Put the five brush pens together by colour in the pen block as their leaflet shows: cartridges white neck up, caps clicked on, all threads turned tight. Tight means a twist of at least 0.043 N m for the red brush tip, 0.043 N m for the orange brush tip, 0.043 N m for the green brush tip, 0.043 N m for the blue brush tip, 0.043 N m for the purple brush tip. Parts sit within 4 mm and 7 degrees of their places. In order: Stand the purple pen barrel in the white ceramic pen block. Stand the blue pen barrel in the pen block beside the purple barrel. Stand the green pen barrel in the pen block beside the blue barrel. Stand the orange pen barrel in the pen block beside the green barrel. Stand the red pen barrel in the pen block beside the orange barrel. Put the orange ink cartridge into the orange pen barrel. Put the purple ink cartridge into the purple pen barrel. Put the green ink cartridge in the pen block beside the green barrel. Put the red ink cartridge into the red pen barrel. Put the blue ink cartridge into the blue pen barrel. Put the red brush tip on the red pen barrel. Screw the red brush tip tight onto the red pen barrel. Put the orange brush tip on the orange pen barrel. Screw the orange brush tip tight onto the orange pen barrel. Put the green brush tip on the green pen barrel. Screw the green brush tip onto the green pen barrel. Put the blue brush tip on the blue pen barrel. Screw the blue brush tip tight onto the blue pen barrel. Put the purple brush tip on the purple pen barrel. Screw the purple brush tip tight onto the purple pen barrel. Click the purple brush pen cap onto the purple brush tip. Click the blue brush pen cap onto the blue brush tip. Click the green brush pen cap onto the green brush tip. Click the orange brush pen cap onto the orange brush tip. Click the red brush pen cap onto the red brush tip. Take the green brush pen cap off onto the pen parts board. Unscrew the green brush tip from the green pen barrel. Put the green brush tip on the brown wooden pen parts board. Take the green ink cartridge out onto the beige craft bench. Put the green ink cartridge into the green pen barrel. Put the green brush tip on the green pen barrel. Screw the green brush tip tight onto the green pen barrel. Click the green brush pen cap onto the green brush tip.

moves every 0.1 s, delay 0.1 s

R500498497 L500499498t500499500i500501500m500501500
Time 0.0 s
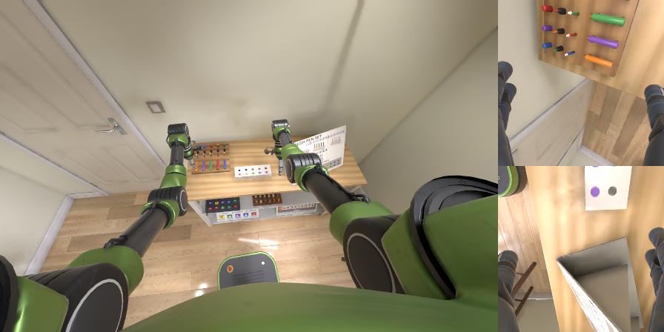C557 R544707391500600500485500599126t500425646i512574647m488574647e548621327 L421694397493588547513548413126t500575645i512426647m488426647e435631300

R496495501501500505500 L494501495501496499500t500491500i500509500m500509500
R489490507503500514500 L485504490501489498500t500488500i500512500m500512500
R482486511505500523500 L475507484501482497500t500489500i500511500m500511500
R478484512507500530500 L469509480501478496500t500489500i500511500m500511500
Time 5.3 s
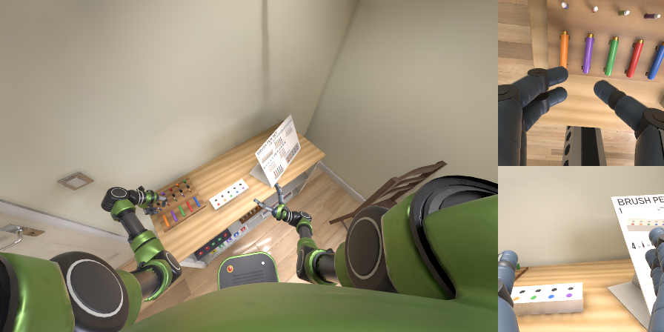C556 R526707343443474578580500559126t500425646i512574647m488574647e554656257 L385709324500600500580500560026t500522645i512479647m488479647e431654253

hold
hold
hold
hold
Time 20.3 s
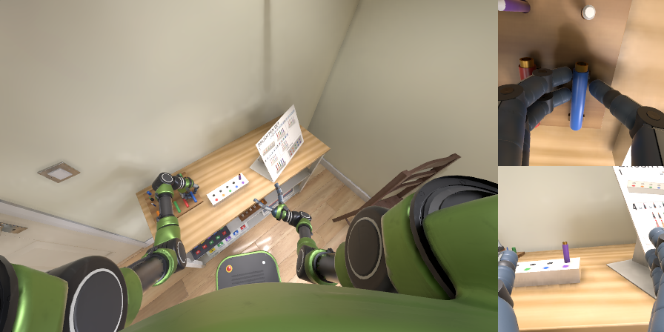C557 R526707343443474578580500559126t500425646i512574647m488574647e554656257 L417727350501600500581500559016t500516646i512483647m488484646e435653262

Lt500495500i500499500m500502500
Lt500499500i500501500m500501500
Lt500494497i500507498m500506498
Lt500488494i500512496m500511496
L500500499t500485493i500514495m500514495
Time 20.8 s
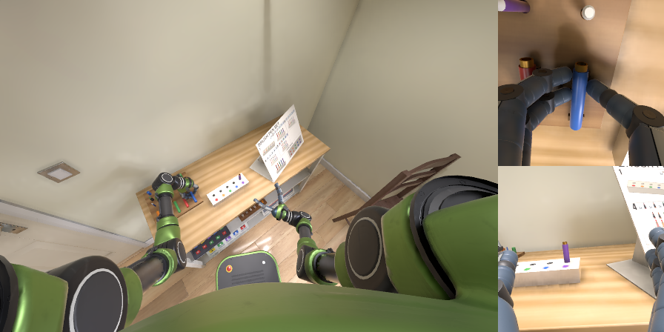C557 R526707343443474578580500559126t500425646i512574647m488574647e555656257 L417727350501600500581500559012t500513646i512483647m488484647e435653262

L500494499i500512496
L501486499
L506477500502500501500
L512471501504501501500
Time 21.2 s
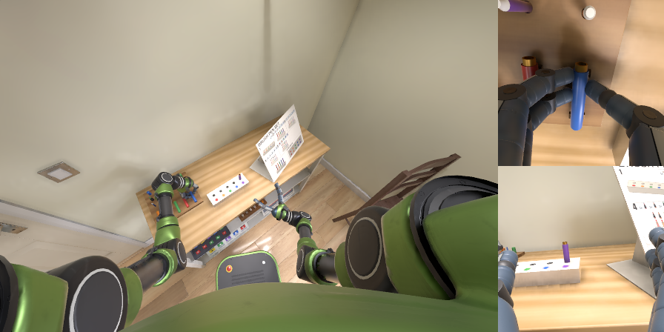C557 R526707342443474578580500559126t500425646i512574647m488574647e555656256 L418725350501600500581500559009t500512645i512486646m488486647e435653261

L522472503510504502500
L531476506516507504500
L538482506523509506500
L542485507528511507500
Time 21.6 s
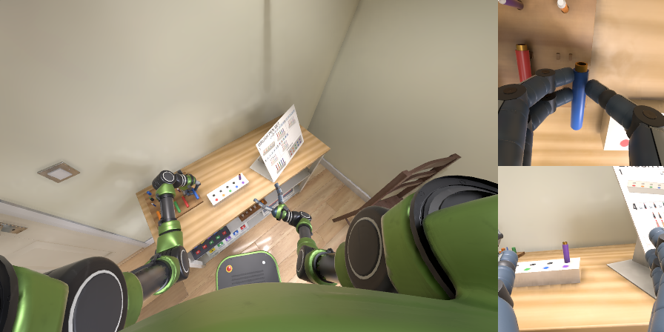C557 R526707342443474578580500559126t500425646i512574647m488574647e555656256 L423716351499600508583497556009t500512645i512486646m488486647e439655254

L541488506531512507500
L540490506532513507500
L538492506533513508500
L537494506533513508500
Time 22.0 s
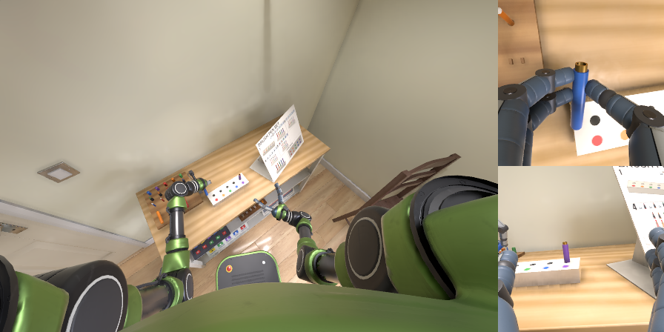C557 R526707343443474578580500559126t500425646i512574647m488574647e554656257 L439710356493589546591487539009t500512645i512486646m488486647e444656239

L536494506533513508500
L535495506533513507500
L535496507534513507500
L536496508534513508500
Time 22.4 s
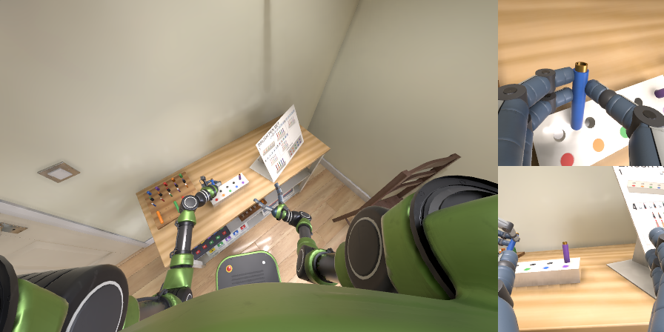C556 R526707343443474578580500559126t500425646i512574647m488574647e555656257 L453707359496562578597485517009t500512645i512486646m488486647e446656229

L538496508533513508500
L540496509532512508500
L540496510529511507500
L537499509524509506500
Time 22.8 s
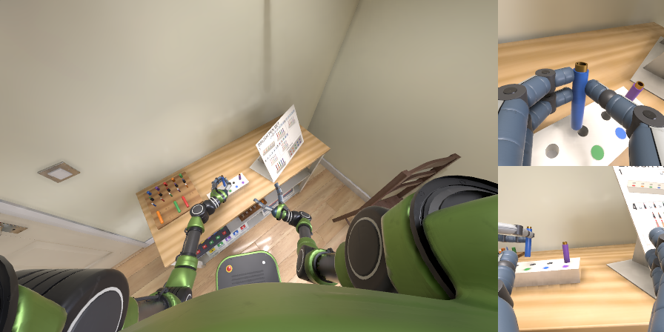C556 R526707343443474578580500559126t500425646i512574647m488574647e555656257 L467705363506526596600492496009t500512645i512486646m488486647e445656232

L527505506518507504500
L516511503512505503500
L507509501t500487494m500513494
hold
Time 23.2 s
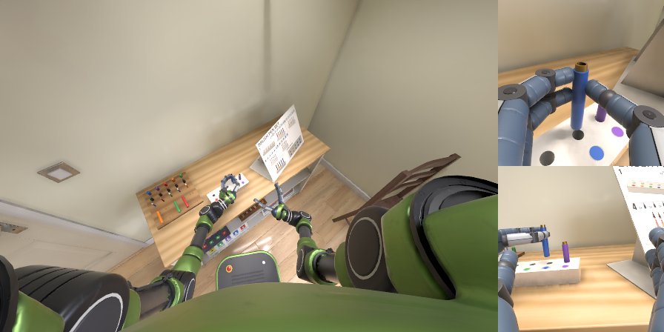C557 R526707343443474578580500559126t500425646i512574647m488574647e554656257 L477706365514503599599499486009t500512645i512486646m488486647e445656242

hold
hold
hold
hold
hold
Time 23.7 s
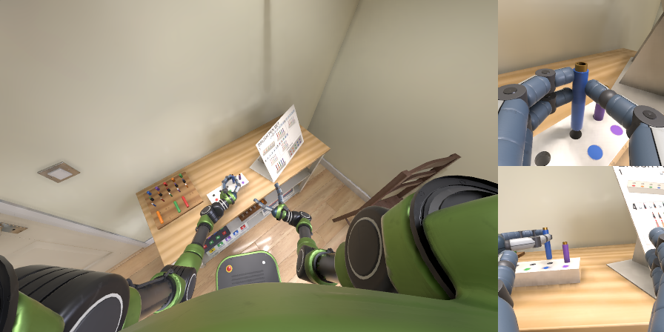C557 R526707343443474578580500559126t500425646i512574647m488574647e554656257 L478708366515500599599501485009t500512644i512486646m488486646e445656244

L499499499
hold
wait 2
L500503498
L500507498
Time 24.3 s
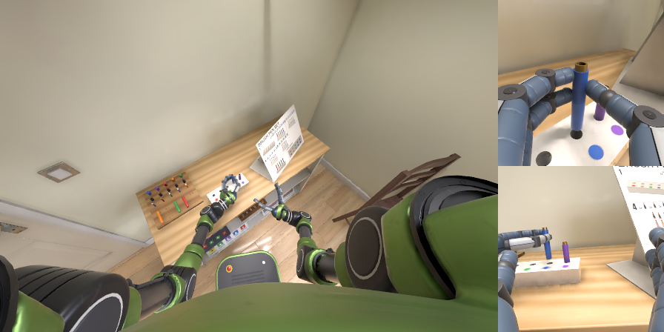C557 R526707343443474578580500559126t500425646i512574647m488574647e555656257 L478708366515500599599501485009t500512644i512486646m488486646e445656244

L500507499
L500505499
L500503499
L500503499
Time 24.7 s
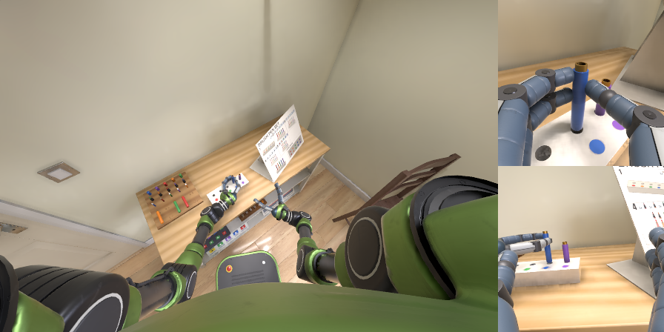C557 R526707343443474578580500559126t500425646i512574647m488574647e555656257 L478710365515500599599501485009t500512644i512486646m488486646e445656246

L500503499
L500503499
hold
L500501499
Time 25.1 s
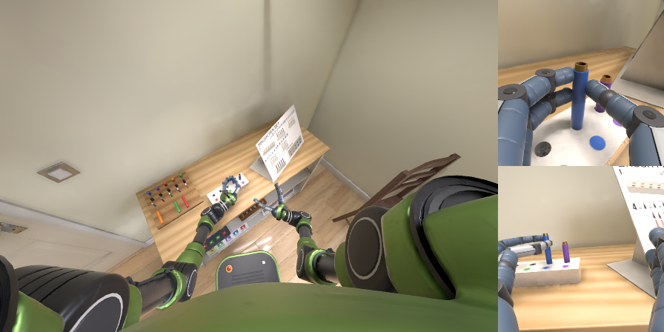C557 R526707343443474578580500559126t500425646i512574647m488574647e554656257 L478712365515500599599501485009t500512644i512486646m488486646e445656247

hold
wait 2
L500502499501500500500
L500505498502500501500
L500509498502500501500
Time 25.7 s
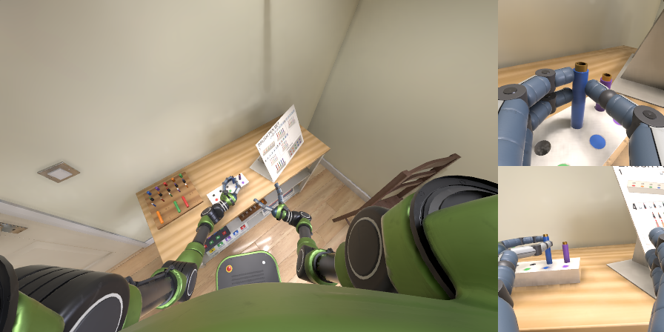C557 R526707343443474578580500559126t500425646i512574647m488574647e554656257 L478712365515500599599501485009t500512644i512486646m488486646e446656248

L500511498502500501500t500488495i500512495
L500510499
L500509499
L500506499
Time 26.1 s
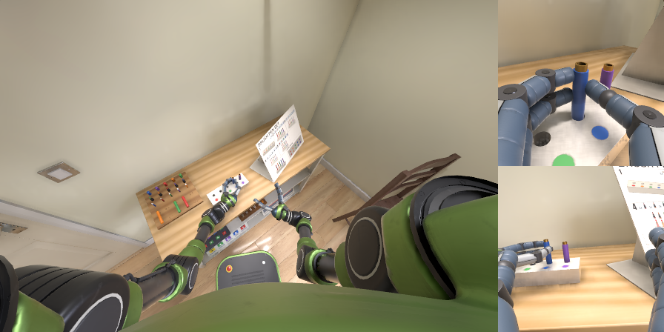C557 R526707343443474578580500559126t500425646i512574647m488574647e554656257 L478715365515498599599502485009t500512645i512486646m488486646e446655252

L500504499t500491497i500508497m500510496
Lt500497499i500503499m500503499
Lt500501500i500499500m500499500
Lt500502500i500498500m500498500
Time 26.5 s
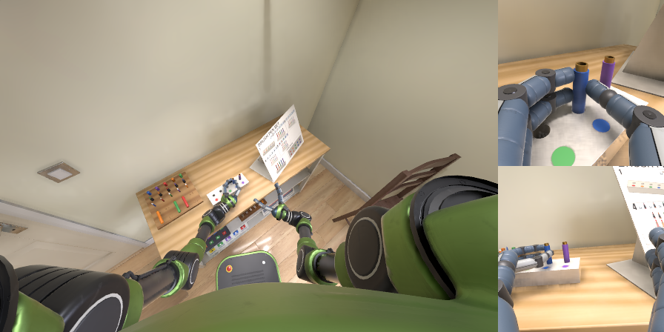C557 R526707342443474578580500559126t500425646i512574647m488574647e554656257 L478718365515498599599502485010t500513645i512486646m488486646e446655255

Lt500503500i500497500m500497500
Lt500504500i500496500m500496500
hold
Lt500504500
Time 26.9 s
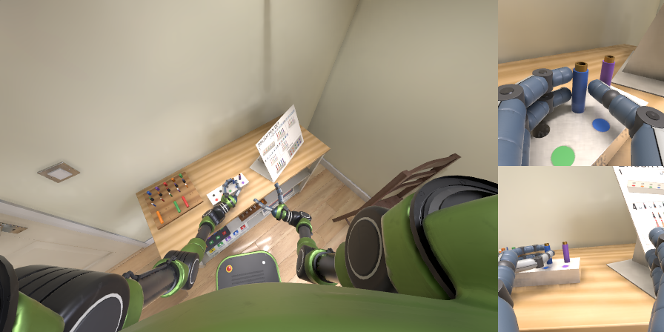C557 R526707342443474578580500559126t500425646i512574647m488574647e554656257 L478718365515498599599502485017t500516645i512483646m488483646e446655255

hold
Lm500499500
L500498500t500502500i500499500m500498500
L500490500
L498481499i500499500
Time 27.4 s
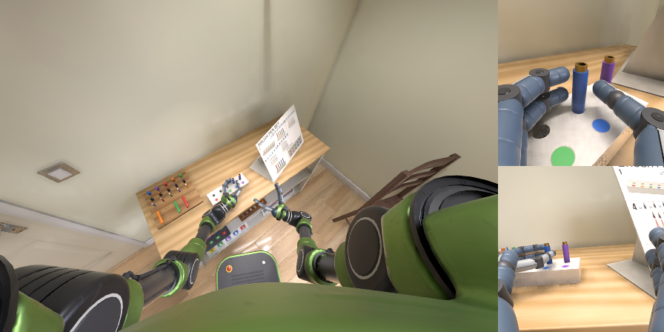C557 R526707343443474578580500559126t500425646i512574647m488574647e554656257 L478717365515498599599502485024t500521645i512480646m488480646e446655254

L490474494498500499500t500501500i500499500
L479472490495498498500
L465478485490496497500
L454485482484493496500
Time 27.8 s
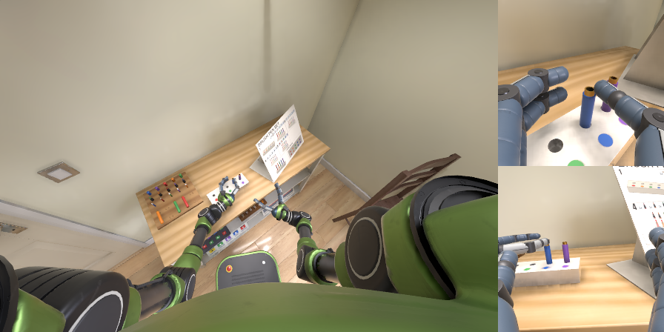C557 R526707342443474578580500559126t500425646i512574647m488574647e554656257 L474709363514502599599500486026t500522645i512479646m488479647e445656243

L448492480477490494500
L446496479472488493500
L447499480469487492500
L449501481468487491500
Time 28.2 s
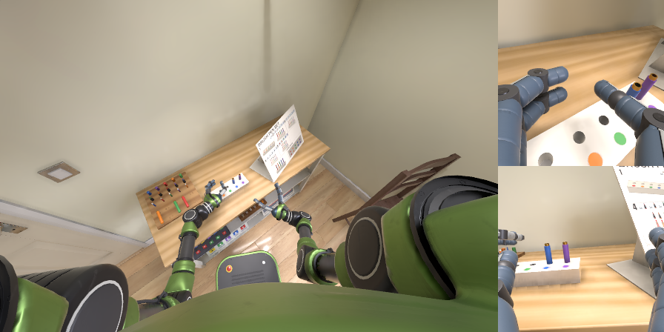C556 R526707343443474578580500559126t500425646i512574647m488574647e555656257 L458707357506526596600492496026t500522645i512479646m488479647e446655227

L451501483467486491500
L452502483467486492500
L453503484467486492500
L453504484467486492500
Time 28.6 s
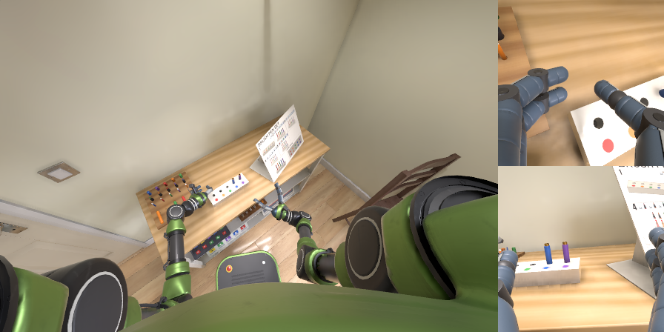C556 R526707343443474578580500559126t500425646i512574647m488574647e555656257 L439708351496562578597484517026t500522645i512479646m488479647e449655224

L452504484466486492500
L451504484466486492500
L448506483467487491500
L446508483468488492500
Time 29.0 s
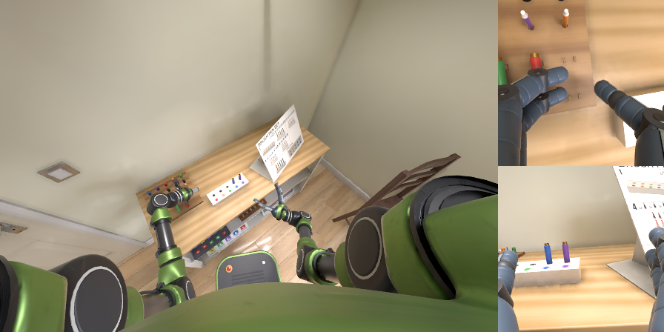C557 R526707343443474578580500559126t500425646i512574647m488574647e555656257 L419711343493591541590487542026t500522645i512479646m488479647e447656234

L448509483472489493500
L454510485477491494500
L467515488483494496500
L479518492488496497500
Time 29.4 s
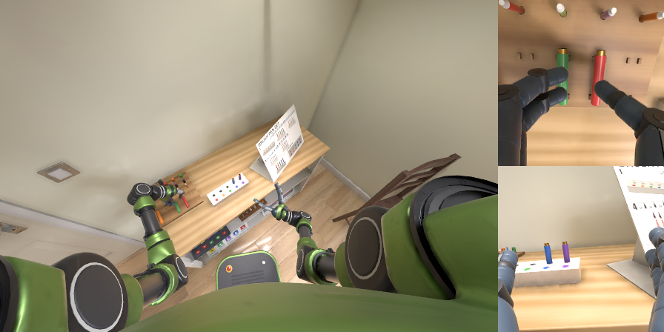C557 R526707342443474578580500559126t500425646i512574647m488574647e555656256 L401715336499600509582496557026t500522645i512479646m488479647e438655249

L491514496
hold
hold
hold
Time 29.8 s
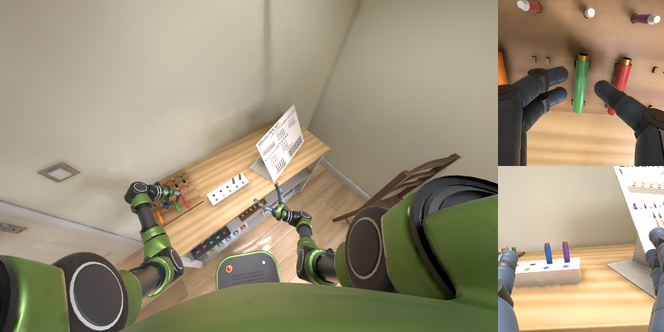C557 R526707342443474578580500559126t500425646i512574647m488574647e555656256 L397719335501600501581499559026t500522645i512479646m488479647e433654254

hold
hold
L500506500499500500500
L500513500
L500516500
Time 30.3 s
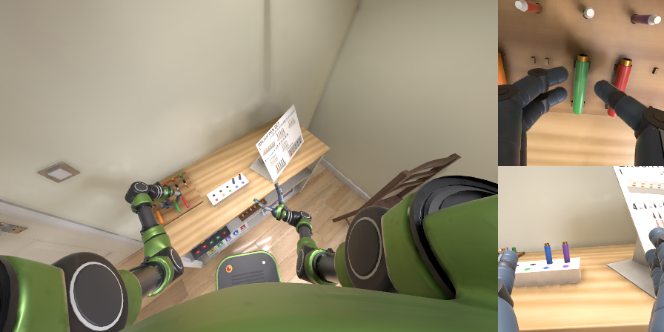C557 R526707342443474578580500559126t500425646i512574647m488574647e555656257 L397720335500600501581499559026t500522645i512479646m488479647e433654255

L501516499
L501512499
L501509499t500496500i500504500m500504500
Lt500495500i500505500m500505500
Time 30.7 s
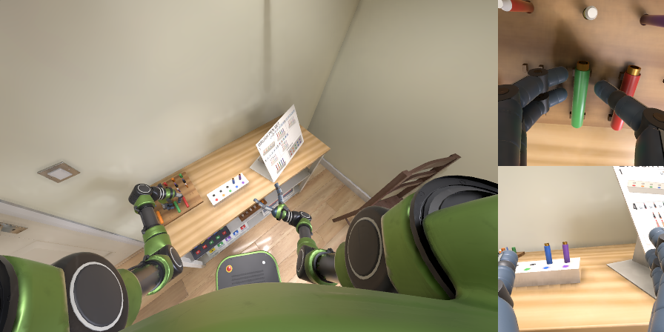C557 R526707342443474578580500559126t500425646i512574647m488574647e555656256 L397726335500600500581500559026t500522645i512479646m488479647e432654256

Lm500505500
Lt500495500i500505500m500505500
Lt500495500i500505500m500505500
Lt500495500i500501500m500505500
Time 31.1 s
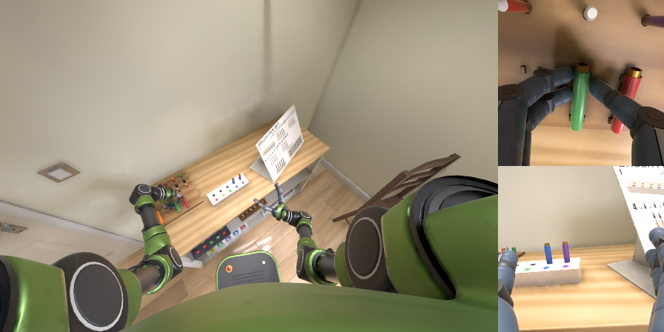C557 R526707342443474578580500559126t500425646i512574647m488574647e555656257 L397727336500600500581500559016t500517645i512484647m488484647e432654256

Lt500499500i500501500m500501500
Lt500494497i500505498m500505498
Lt500489495i500510496m500509496
Lt500485493i500513495m500513495
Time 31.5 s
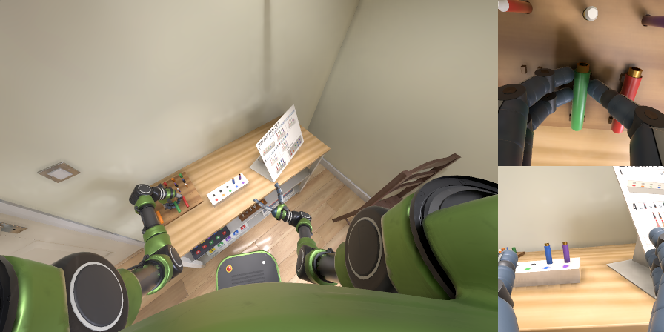C557 R526707343443474578580500559126t500425646i512574647m488574647e555656257 L397727335500600500581500559011t500514645i512485646m488486647e432654256

hold
L501493499
L502485499
L507476501502501500500t500488495i500509497m500513494
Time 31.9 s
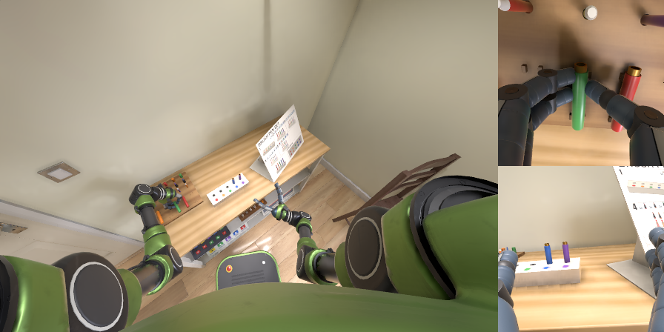C557 R526707343443474578580500559126t500425646i512574647m488574647e555656257 L397725335500600500581500559007t500512644i512488645m488486647e432654256

L515471504504502501500
L527472507510504502500
L538476510517507504500
L547481512524510506500
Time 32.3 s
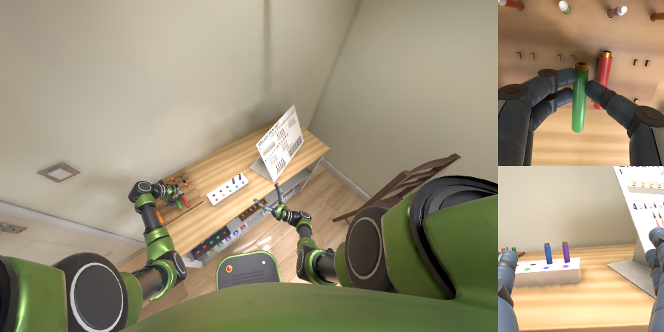C557 R526707342443474578580500559126t500425646i512574647m488574647e555656256 L404716337499600508583497556008t500512644i512488646m488487646e436655252

L550485512529511507500
L549488512532512507500
L547490511533513508500
L545492511534513508500
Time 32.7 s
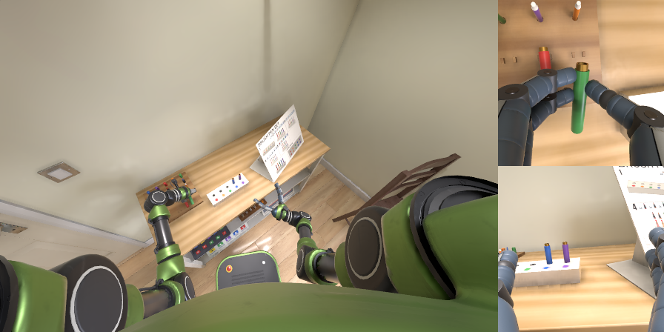C557 R526707343443474578580500559126t500425646i512574647m488574647e554656257 L421710343494590543591487540008t500512644i512487646m488487646e445656237

L544494511534513508500
L542495511534513508500
L542495512534513508500
L543496512534513508500
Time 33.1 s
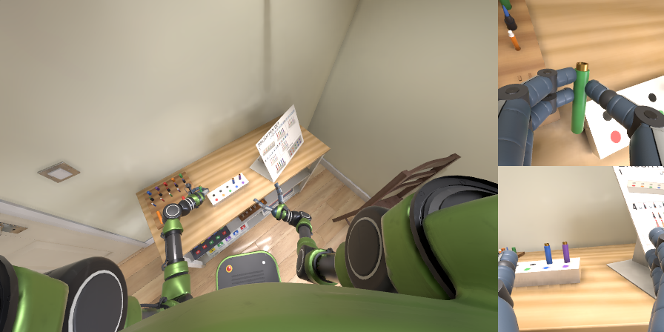C556 R526707343443474578580500559126t500425646i512574647m488574647e555656257 L435708348495568573596484521008t500512644i512487646m488487646e450655224

L544496512534513508500
L546496513534513508500
L547496515532512508500
L545498514527511507500
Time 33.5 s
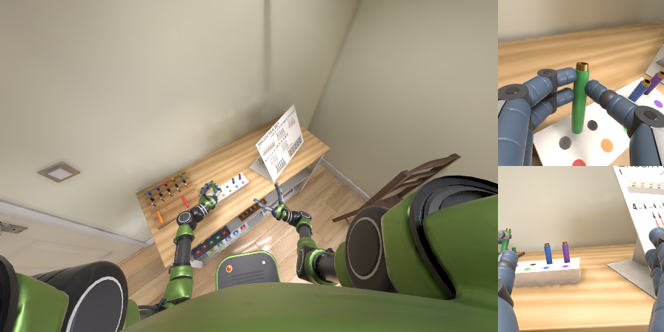C556 R526707343443474578580500559126t500425646i512574647m488574647e555656257 L454705354505527596600491497008t500512644i512487646m488487646e448655223

L540501513522509505500
L529507509515506503500
L518511505510504502500
L508509502
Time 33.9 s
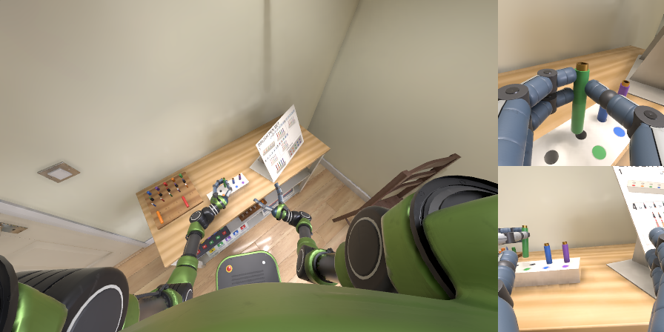C557 R526707343443474578580500559126t500425646i512574647m488574647e555656257 L467705358513504599599499487008t500512644i512487646m488487646e445656233

hold
hold
L500500499
hold
hold
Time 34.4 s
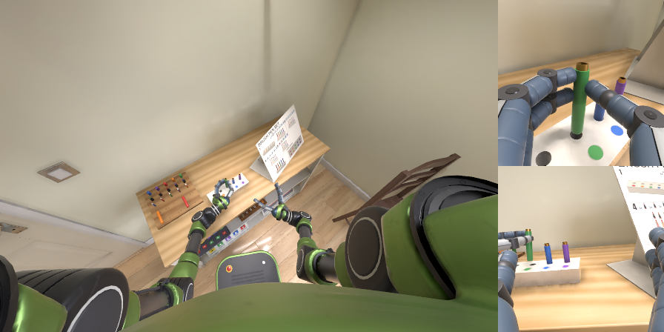C557 R526707343443474578580500559126t500425646i512574647m488574647e555656257 L469708359515500599599501485008t500512644i512487646m488487646e445656237

L500504501
L500507503i500511495
L500508503
L500505502
L500504499
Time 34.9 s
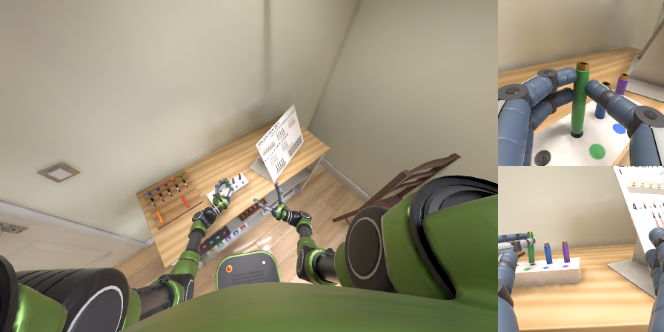C557 R526707343443474578580500559126t500425646i512574647m488574647e555656257 L469710360515500599599501485008t500512644i512488646m488487646e445656239

L500503499
L500503499
L500502499
L500502499
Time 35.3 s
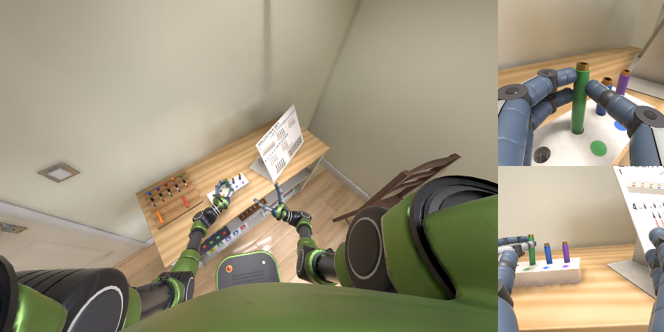C557 R526707343443474578580500559126t500425646i512574647m488574647e555656257 L469711360515500599599501485008t500512644i512488646m488487646e445656241

hold
hold
hold
L500503497505500500500
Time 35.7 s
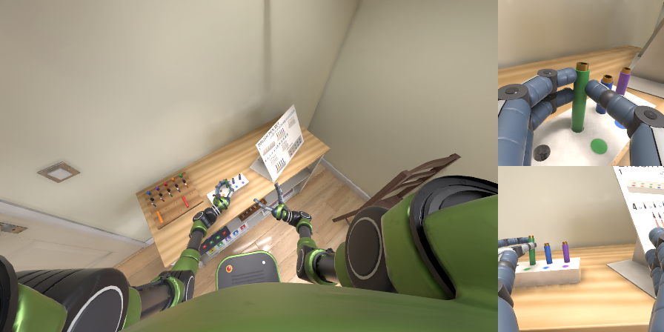C557 R526707343443474578580500559126t500425646i512574647m488574647e555656257 L469712360515500599599501485008t500512644i512488646m488487646e445656241

L500507495510500499500
L500510494510500499500
L499511496508500499500
L499510497
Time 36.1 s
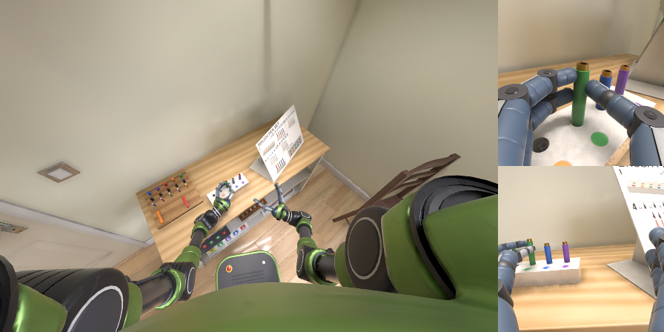C557 R526707343443474578580500559126t500425646i512574647m488574647e555656257 L469714359515491598599501485008t500512644i512488646m488487646e444656247

L499508498502500500500
L500506499
L500504499t500492497i500508497m500510496
Lt500497499i500503499m500503499
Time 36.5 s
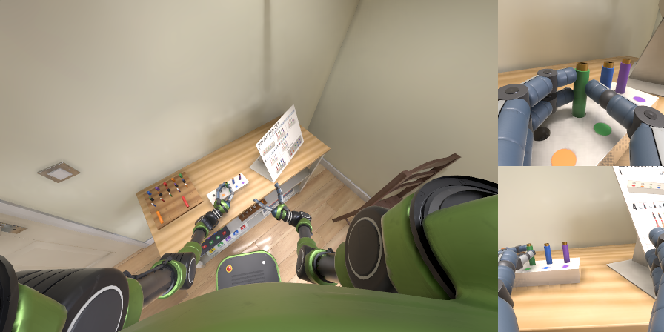C556 R526707343443474578580500559126t500425646i512574647m488574647e554656257 L469717359515488598599502485008t500512644i512488646m488487646e444655254

Lt500501500i500499500m500499500
Lt500501500i500498500m500498500
Lt500502500i500497500m500497500
Lt500503500i500496500m500496500
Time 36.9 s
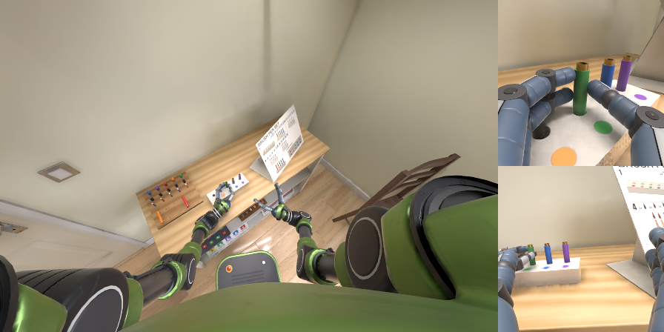C556 R526708343443474578580500559126t500425646i512574647m488574647e554656257 L469718359515490598599502485012t500515645i512486646m488485646e444655254

hold
Lt500503500i500497500m500497500
Lt500503500i500498500
Li500498500
L500499498t500503500i500497500m500498500
L500491498
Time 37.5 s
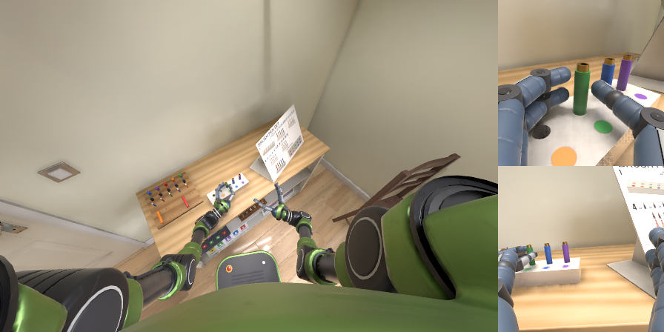C556 R526707343443474578580500559126t500425646i512574647m488574647e554656257 L469718359515491598599502486021t500519645i512481646m488481646e444655253

L498481497
L488472493500500498500
L475471488496498498500
L460477480489496497500
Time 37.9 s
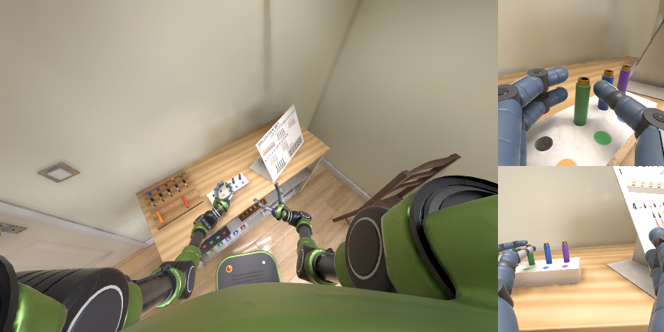C557 R526707342443474578580500559126t500425646i512574647m488574647e555656256 L468713358515490598599501485025t500521645i512479646m488479646e444656245

L448485476482493495500
L440493474475490493500
L438497474470488492500
L440499475467488491500
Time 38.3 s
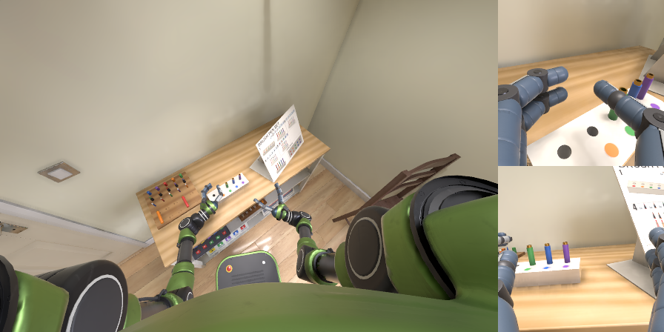C556 R526707343443474578580500559126t500425646i512574647m488574647e555656257 L450707351508510599600494492025t500522645i512479646m488479646e448655227

L443500476466487491500
L445501478465487491500
L446501479465486492500
L446502480465487492500
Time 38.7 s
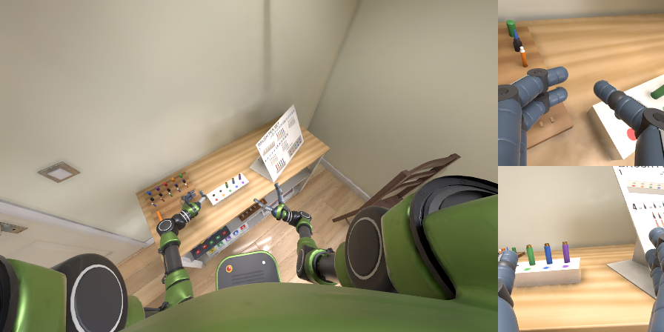C556 R526707343443474578580500559126t500425646i512574647m488574647e555656257 L431708343499545589598484509025t500522645i512479646m488479646e455654222

L446503480465487492500
L445504480464487491500
L443504479464487491500
L440505478465487492500
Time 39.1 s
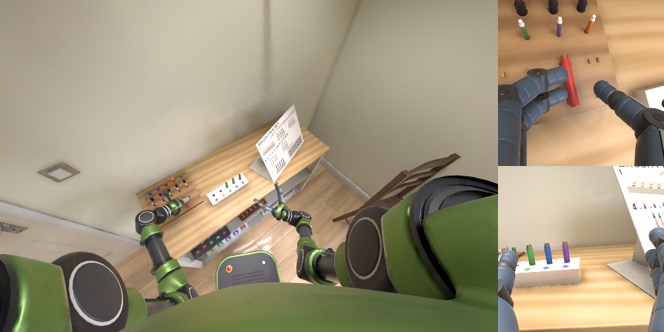C556 R526707343443474578580500559126t500425646i512574647m488574647e555656257 L409710334493582557592484534025t500522645i512479646m488479646e451656230

L439506478466488492500
L442508479471490493500
L449510481476492494500
L463514485483495496500
